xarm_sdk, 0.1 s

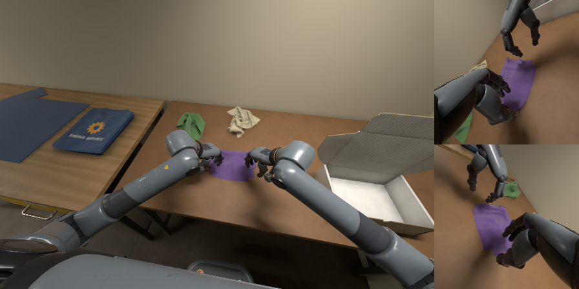R 487 -86 86, 1 0 -100, 77 64 1, 40, tips 16 19 124, 26 74 125, 6 75 125, -15 75 121. L 480 87 81, -1 0 -100, -77 64 1, 40, tips 17 -19 123, 26 -75 125, 6 -75 124, -15 -75 121. Base. Head 9 49. Camera 128 12 624, 65 10 -75, 15 -99 0
right.set_servo_cartesian([487.2, -85.6, 85.6, 179.4, 0.3, 130.1])
right.set_gripper_position(354)
right.move_thumb(16.5, 18.5, 124.0)
right.move_index(26.0, 74.5, 125.1)
right.move_middle(5.6, 75.4, 124.6)
right.move_ring(-15.1, 75.3, 121.1)
left.set_servo_cartesian([479.7, 86.8, 81.2, 179.6, -0.2, -129.7])
left.set_gripper_position(350)
left.move_thumb(16.6, -18.8, 123.4)
left.move_index(26.1, -74.7, 124.6)
left.move_middle(5.6, -74.9, 124.3)
left.move_ring(-15.1, -75.3, 121.0)
base.move(0.0, 0.0, 0.0)
head.move(8.6, 48.8)

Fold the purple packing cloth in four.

right.set_servo_cartesian([486.5, -86.8, 87.8, 179.5, 0.3, 128.3])
right.set_gripper_position(280)
right.move_thumb(17.4, 25.7, 123.0)
right.move_index(26.0, 70.3, 124.1)
right.move_middle(5.6, 74.0, 124.6)
right.move_ring(-15.1, 72.5, 121.1)
left.set_servo_cartesian([480.0, 85.2, 78.6, 179.8, -0.4, -132.2])
left.set_gripper_position(292)
left.move_thumb(17.1, -25.0, 122.9)
left.move_index(26.1, -72.3, 124.6)
left.move_middle(5.6, -73.9, 124.3)
left.move_ring(-15.1, -72.4, 121.0)
